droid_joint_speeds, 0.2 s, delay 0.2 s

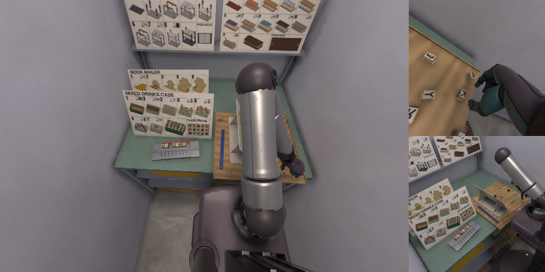R joints -8 53 -44 130 -144 3 -140, 301 -266 97, -2 1 -100, -10 -99 -1, 18, tips 15 24 124, 15 71 125, 6 43 74, -10 41 66, -21 39 59. Torso joints 820. Base. Head 3 57. Camera 11 156 842, 54 3 -84, 5 -100 0

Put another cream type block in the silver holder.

[0.04, 0.05, 0.05, -0.03, 0.00, 0.03, 0.01, 0.81, 0.000, 0.000, 0.000, 0.000, 0.000, 0.000, 0.000, 0.000, 0.000, 0.000, 0.000, 0.000, 0.000, 0.000, 0.000, 0.000, 0.000, 0.000, 0.00, 0.00, 0.00]
